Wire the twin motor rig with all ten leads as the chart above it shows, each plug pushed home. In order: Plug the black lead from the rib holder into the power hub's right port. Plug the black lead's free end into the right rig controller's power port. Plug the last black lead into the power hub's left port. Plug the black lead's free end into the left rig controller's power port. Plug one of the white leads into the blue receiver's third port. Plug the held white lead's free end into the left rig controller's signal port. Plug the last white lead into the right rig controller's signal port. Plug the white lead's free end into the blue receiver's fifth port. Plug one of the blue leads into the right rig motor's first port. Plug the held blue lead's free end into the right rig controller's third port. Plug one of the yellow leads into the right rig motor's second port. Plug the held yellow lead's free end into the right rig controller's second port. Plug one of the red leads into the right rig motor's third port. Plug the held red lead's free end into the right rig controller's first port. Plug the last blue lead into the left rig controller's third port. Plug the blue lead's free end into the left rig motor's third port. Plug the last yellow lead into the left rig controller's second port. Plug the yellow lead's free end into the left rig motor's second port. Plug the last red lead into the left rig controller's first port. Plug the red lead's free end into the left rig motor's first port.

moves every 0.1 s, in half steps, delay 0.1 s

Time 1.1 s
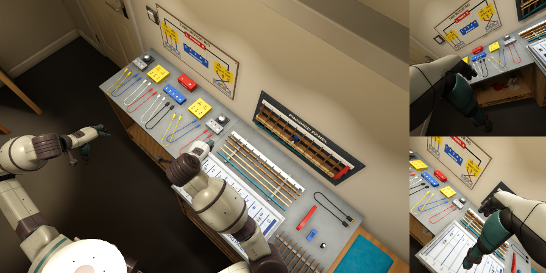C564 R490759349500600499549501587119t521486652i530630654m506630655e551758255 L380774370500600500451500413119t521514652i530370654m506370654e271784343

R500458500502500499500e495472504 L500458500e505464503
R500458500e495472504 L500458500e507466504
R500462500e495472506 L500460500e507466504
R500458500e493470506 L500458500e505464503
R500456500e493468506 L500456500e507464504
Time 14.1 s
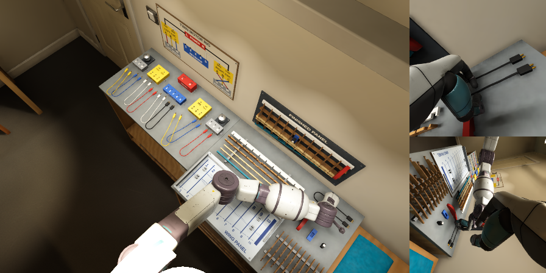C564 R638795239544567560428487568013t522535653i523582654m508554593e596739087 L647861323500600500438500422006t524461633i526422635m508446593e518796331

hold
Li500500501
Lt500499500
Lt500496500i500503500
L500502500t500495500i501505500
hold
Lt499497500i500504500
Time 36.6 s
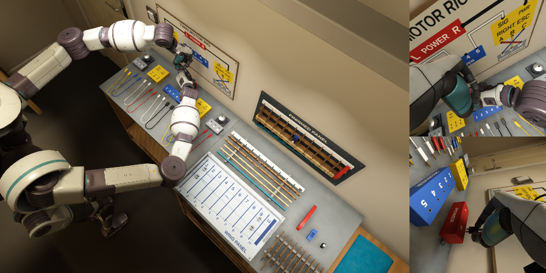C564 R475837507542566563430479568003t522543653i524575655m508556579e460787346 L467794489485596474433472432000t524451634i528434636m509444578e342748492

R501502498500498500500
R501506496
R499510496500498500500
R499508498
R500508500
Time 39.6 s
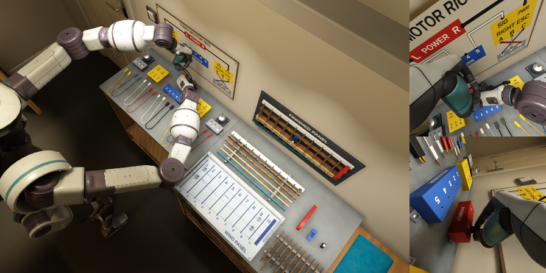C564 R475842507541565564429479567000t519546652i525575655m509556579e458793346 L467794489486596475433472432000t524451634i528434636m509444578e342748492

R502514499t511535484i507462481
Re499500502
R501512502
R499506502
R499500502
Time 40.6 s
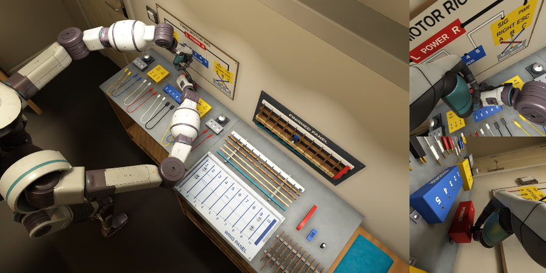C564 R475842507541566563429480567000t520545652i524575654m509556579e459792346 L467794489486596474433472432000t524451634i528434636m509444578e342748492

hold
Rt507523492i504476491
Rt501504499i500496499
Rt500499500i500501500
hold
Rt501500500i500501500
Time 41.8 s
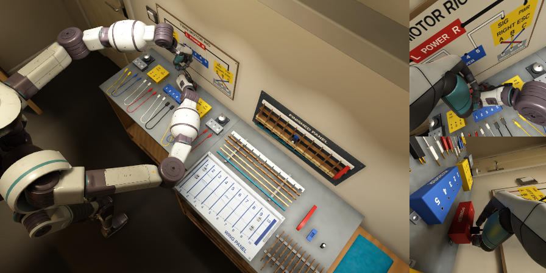C564 R475842507541566563429479567016t521533653i523584655m509555584e458792346 L467794489486596474433472432000t524451634i528434636m509444578e342748492

R490488488m500499507
R481476479m500500506
R473466464497500497500e528450462
R464464450494500493500m500500502e532438455
R458468437489500491500
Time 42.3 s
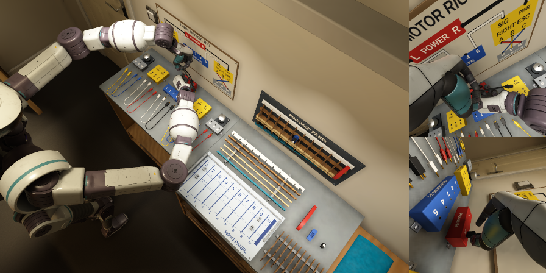C564 R469835500543566562428483568014t521534653i523582655m509554592e464782339 L467794489485596474433471432000t524451634i528434636m509444578e342748492

R456474430484500488500
R459472425480502483500
R464466421478502482500
R478456425475502480500
R493446433475502480500
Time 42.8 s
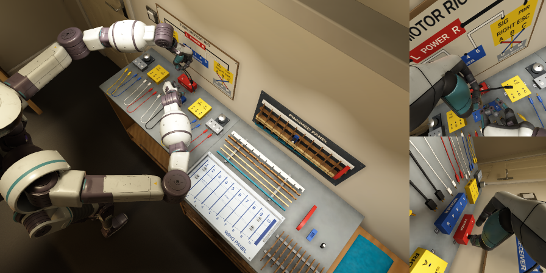C564 R460827479554567550428506570014t521534653i523582655m509554592e468775325 L467794489485596474433471432000t524451634i528434636m509444578e342748492

R507440446475502480500
R518438455475504480500
R525440463476504482500e509440503
R524444468478502484500e508444506
R520454475484502488500
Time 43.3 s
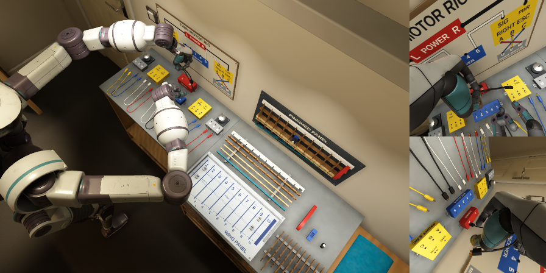C564 R465810467567565536433532567014t521534653i523582655m509554592e471760322 L467794489486596474433472432000t524451634i528434636m509444578e342748492

R514472483487502491500
R508484493
hold
hold
hold
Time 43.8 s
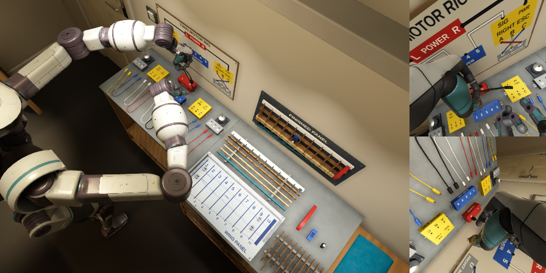C564 R467807465570564532435538566014t521534653i523582655m509554592e471757323 L467794489485596474433472432000t524451634i528434636m509444578e342748492

R504502505503510497500
R508506514507520494500
R511510522510526493500
R512508526514530490500
R514510525514534490500
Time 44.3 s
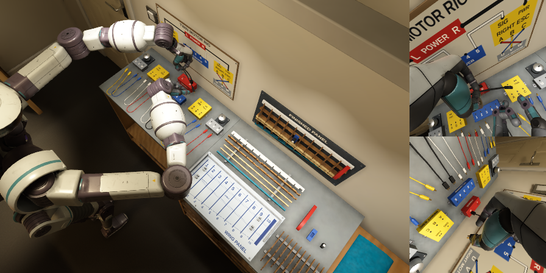C564 R470808468578559522450536579014t521534653i523582655m509554592e470761328 L467794489485596475433472432000t524451634i528434636m509444578e342748492

R514508525514534490500
R521508523514530490500e491522540
R527510521512524490500e493516531
R529508514507514494500
R527506507
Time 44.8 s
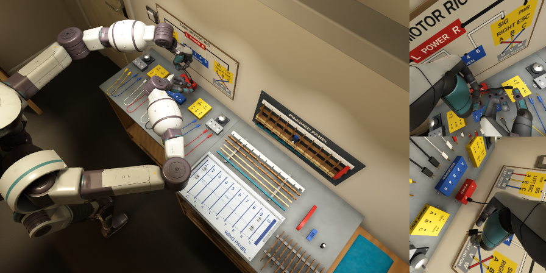C564 R476810473586551508473530592014t521534653i523582655m509554592e468767337 L467794489486596474433472432000t524451634i528434636m509444578e342748492

R517502501
hold
R500500500
hold
Rt500502500i500499500
Rt500506500i500496500
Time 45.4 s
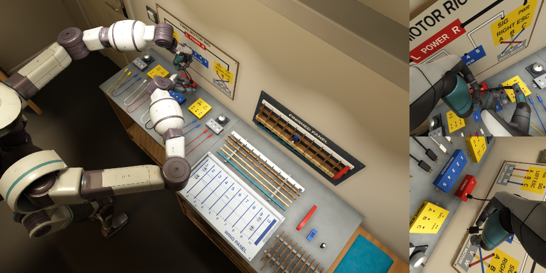C564 R478810473586551508474530592014t521534653i523582655m509554592e468767337 L467794489486596474433472432000t524451634i528434636m509444578e342748492

R498498501
R498498501t500505500i500496500
Rt500505500i501495500
Rt500505500
Rt500502500i500498500
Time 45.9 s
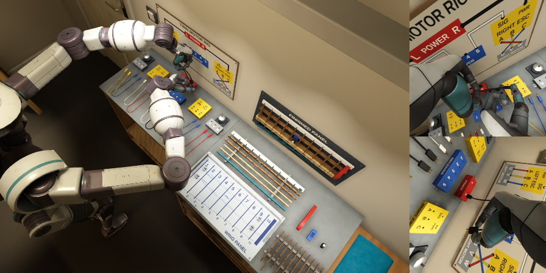C564 R478810473586551508474530592004t521541654i524577655m509554592e468767337 L467794489486596474433472432000t524451634i528434636m509444578e342748492

Rt500504499i500497499
Rt501507497i501493497m500500497
Rt501510497i502490497m500499496
Rt501510497
Rm500500496
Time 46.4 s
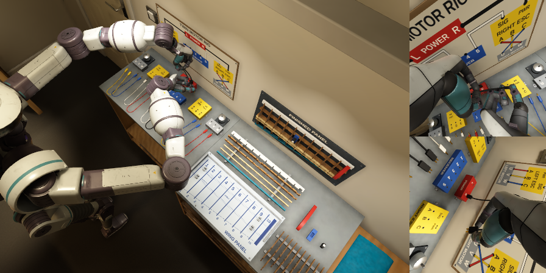C564 R478810473586551508474530592002t522543653i524576654m509554589e468767337 L467794489485596474433472432000t524451634i528434636m509444578e342748492

Rm500500496
Rm500500496
Rm500500496
hold
Rm500500496
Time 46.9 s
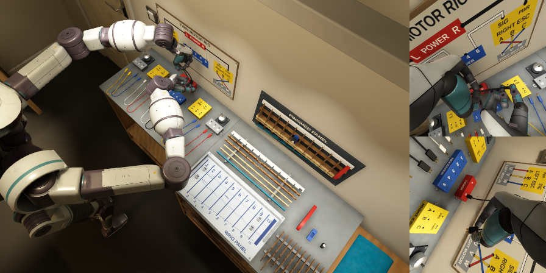C564 R478810473586551508474530592002t522543653i524575655m509554583e468767337 L467794489486596474433472432000t524451634i528434636m509444578e342748492

hold
hold
Rm500501498 Lt502487492i503512492m500501501
Lt501496496i501503496m500501506
Lt500506499i499493499m500501510
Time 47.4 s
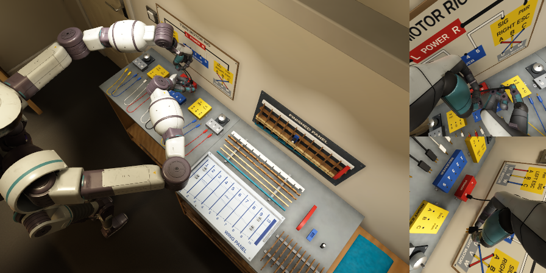C564 R478810473586551508474530592002t522543653i524575655m509555579e468767337 L467794489486596474433472432000t524451634i527433636m509445580e342748492

Lt500510499i499489499m500499510
Lt500511501i499488501m500500504
Lt500506501i499494501m500500503
Lm500501504
Li500501500
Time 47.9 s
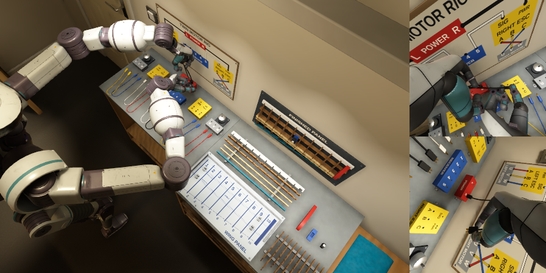C564 R478810473586551508474530592002t521543653i524575655m509555579e468767337 L467794489486596474433472432007t524461633i526422636m509445590e342748492

hold
hold
L499490502
L497474503
R505506496503496503500 L490456501500502500500
R514518490509490510500 L482442495502508499500
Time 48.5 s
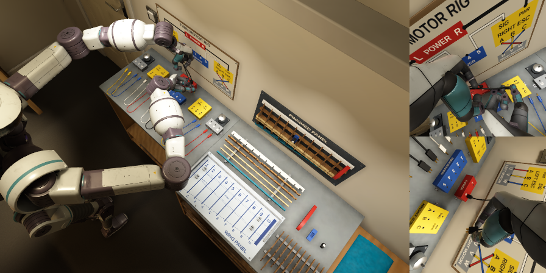C564 R478810474586551508473530592002t521543653i524575655m509555579e468767336 L466790490485596474433472432007t524461634i526422636m509446593e341746492

R524530482513482515500 L471442479505516494500
R529538479516478518500 L461458460506526492500e452488529
R530542476516474520500 L453476447508534491500e445498531
R531544478519474521500 L450484444508536491500e446506529
R533544478519474521500t502510497m500501500 L450488444505536490500e447510526
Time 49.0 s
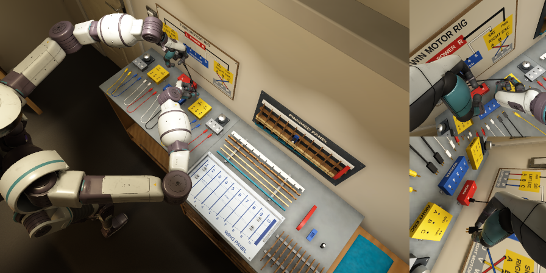C564 R484819470574561529454513588002t521543653i524576655m509555579e469770318 L457779481487598483418480446007t524461634i526422636m509446593e329743499

R532548476517472522500 L452492443505536490500
R530538481516476520500 L458492452506532492500
R521526487513484515500 L471494467503522495500
R517518493509490510500 L480496477501516498500
R517516493506492507500 L484498482501514498500
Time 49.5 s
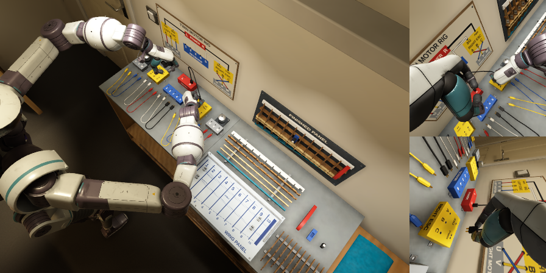C564 R490829466555566551437493578002t522543653i524576655m509556579e470764310 L447776469492599492405490469007t524461634i526422636m509446593e320746503

R516518491504492507500e501500496 L484498482501512498500
R513518494506492507500e496524495 L484496480501512498500
R516526499507492508500e491552497 L473494466503520495500
R525534507506492507500e484578503 L462488455506528492500
R522540510504492505500e484576511 L460492456506528492500e467502510
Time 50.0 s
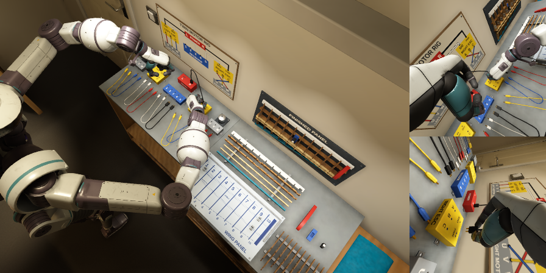C564 R494835466547567558433485572002t522543653i524576655m509556579e468773310 L441775463495600496401495484007t524461634i526422636m509446593e314747505

R517532514e488548516 L469492465505524494500
R510516512502500499500e493522512 L482494480501514498500
Re499506502
R500500500
hold
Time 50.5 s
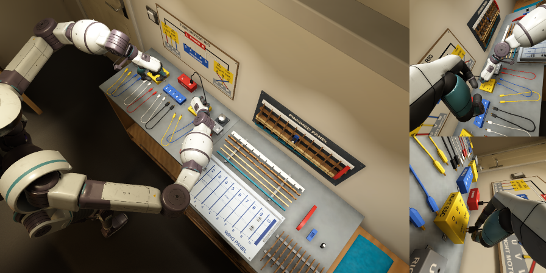C564 R497841468545566560431483571002t522543653i524576655m509556579e467779312 L436773457499600500400499498007t524461634i526422636m509446593e311748507

hold
hold
R502504499500496500500
R503506497500492500500
R501508498
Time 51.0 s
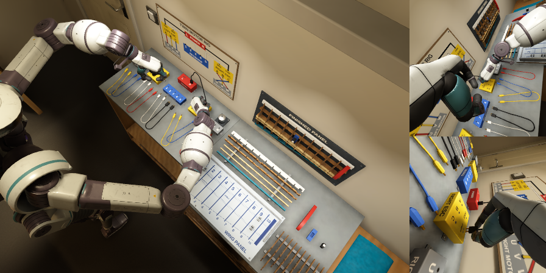C564 R497841468544566561430483569002t522543653i524576655m509556579e466782312 L436773457499600499400499498007t524461634i526422636m509446593e311748507

R502506499
R500506500
R500508500
R500512500
R501512498
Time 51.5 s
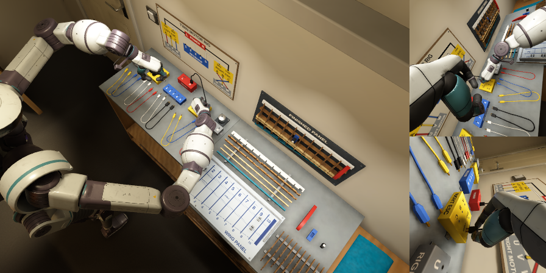C564 R497843468543566562429483568002t522543653i524576655m509556579e465783313 L436773457499600499400499498007t524461634i526422636m509446593e311747507

R501510498
hold
hold
hold
Rt504508498i501490497
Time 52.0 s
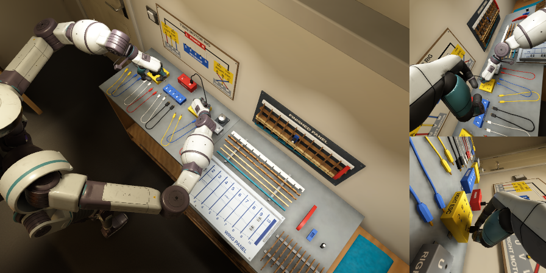C564 R497844467543566562429483568002t521544653i524576655m509556579e465784312 L436773457499600499400499498007t524461634i526422636m509446593e311748507

hold
hold
hold
hold
hold
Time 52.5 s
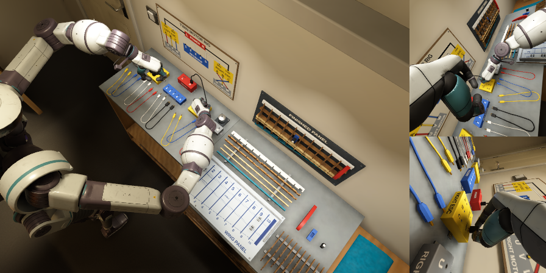C564 R498844467543566562429483568002t521544653i524576655m509556579e465784312 L436773457499600499400499498007t524461634i526422636m509446593e311748507

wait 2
R500504500
Rt504518494i503481493m500500501
R501506502t506531487i506468486m500500502
Rt507538483i507463482m500500501
R500506500t507538482i507463482
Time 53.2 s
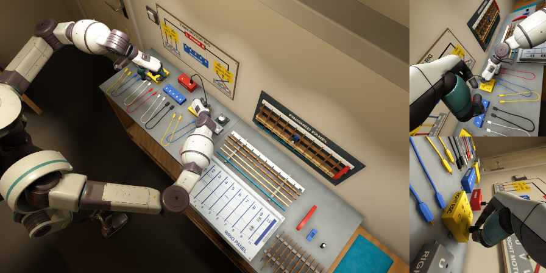C564 R498844467543566562429483568000t521544652i524575654m509556580e465784313 L436773457499600499400499498007t524461634i526422636m509446593e311748507

R500508500i507463482m500500499
R500514500
R502518499t509536483i507462481m500500499
R502518499
R502518499
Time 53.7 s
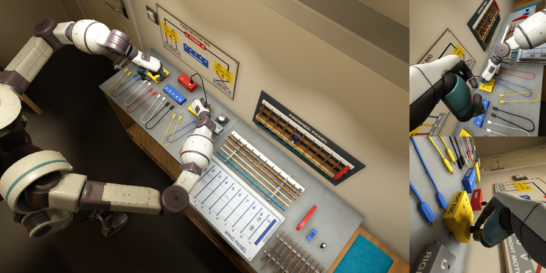C564 R498845467543566562429482568000t519546652i524575654m509556579e465786313 L435773456499600499400499498007t524461634i526422636m509446593e311748507

R504516501
hold
R502514501
R501514502
R499506502
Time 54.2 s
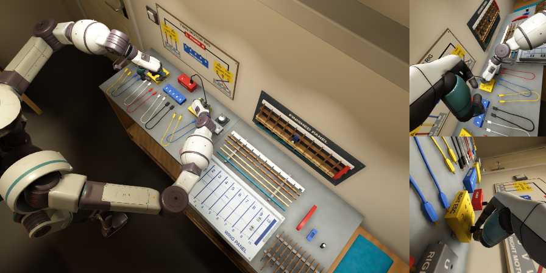C564 R497846467543566562429482568000t519546652i524575654m509556579e464786313 L435773456499600499400499498007t524461634i526422636m509446593e311748507

R499500502
R499498502
Rt511536483
hold
hold
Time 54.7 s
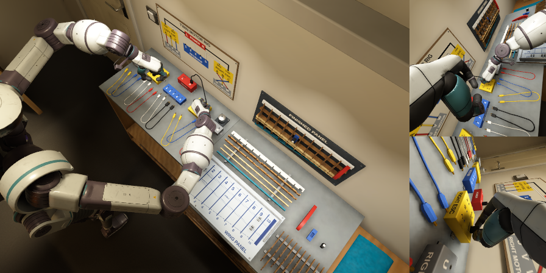C564 R497846467543566561429483568000t520545652i524575654m509556579e465785313 L436773457499600499400499498007t524461634i526422636m509446593e311748507

Rt507528489i505471488
Rt502510497i501490497
Rt499500500i499500500
R498504501t499499500i498501500
Ri499501500
Rt501500499
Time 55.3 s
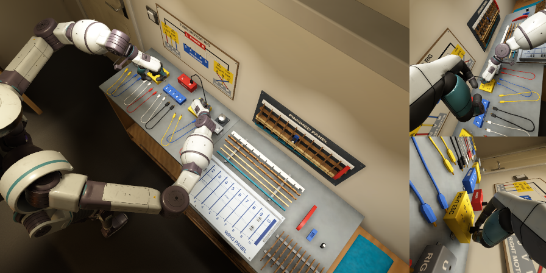C564 R497845467543566561429483568004t520542653i524577655m509556579e465785313 L436773457499600499400499498007t524461634i526422636m509446593e311748507

Rt500498499i498502499
Rt501492500i498507499m500499504
Rt501490501i498508500m500496505
Rt501493501i499505501m500499508
R499498498t501498501i500500501m500500508
R491490490i500497500m500500504e505482488
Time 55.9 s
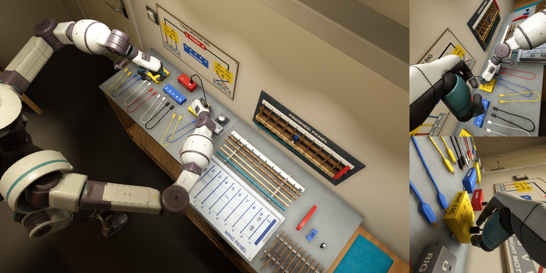C564 R497846468543566562429483568016t521533653i522585655m509553586e465785313 L436773457499600499400499498007t524461634i526422636m509446593e311748507

R482478480m500500503
R470464463m500500503
R459460447
R456458430e504446422
R453458418m500501502e499442413 L499502498500502500500
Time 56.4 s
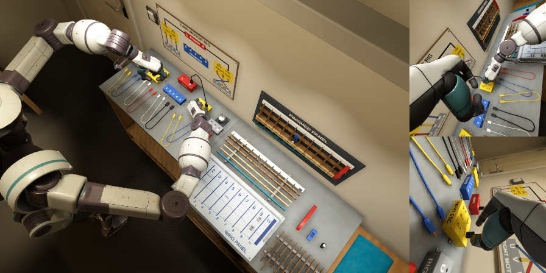C564 R490838458543566561429483568014t521534654i523582655m509553592e467774299 L436773457499600499400499498007t524461634i526422636m509446593e311747507

R449458413 L496516495500506500500
R447454414 L493532492500510500500
R448448417 L490552488499516498500
R450440423498498499500e480442418 L487566485499520498500
R450434429e478442425 L484584482500524500500
